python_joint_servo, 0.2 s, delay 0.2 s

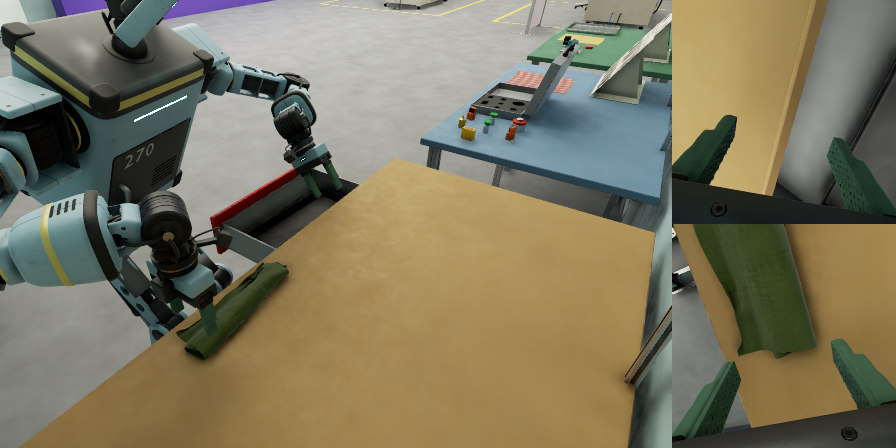R joints 108 65 -82 113 85 -90 -31, 465 -336 878, 1 -1 -100, 98 -21 1, 80. L joints 79 59 -67 132 37 -75 -30, 480 223 837, 56 -11 -82, -80 17 -57, 80. Torso joints 385. Base. Camera 895 -702 1438, -32 75 -58, 92 38 -1
right.servo_j([1.887, 1.134, -1.436, 1.966, 1.478, -1.572, -0.534])
right.gripper.move(0.080)
left.servo_j([1.376, 1.027, -1.176, 2.310, 0.653, -1.317, -0.532])
left.gripper.move(0.080)
torso.move(0.385)
base.move(0.000, 0.000, 0.000)

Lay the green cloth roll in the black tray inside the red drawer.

right.servo_j([1.886, 1.135, -1.437, 1.966, 1.478, -1.570, -0.535])
left.servo_j([1.542, 0.564, -1.200, 2.060, 0.845, -1.663, -0.480])
